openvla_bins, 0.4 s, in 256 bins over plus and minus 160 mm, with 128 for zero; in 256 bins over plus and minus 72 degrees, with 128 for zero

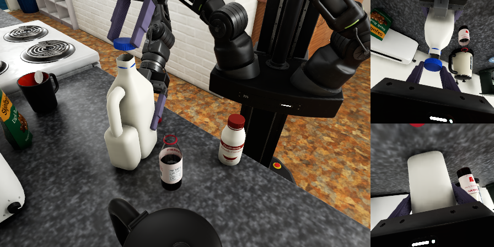R -133 -5 657, -23 94 -23, 96 19 -20, 93. L -127 -178 512, -31 95 -5, 91 28 -30, 45. Camera 512, 2 -76 -65

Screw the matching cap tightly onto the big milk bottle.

128 128 128 128 128 128 204 128 130 129 128 128 128 86
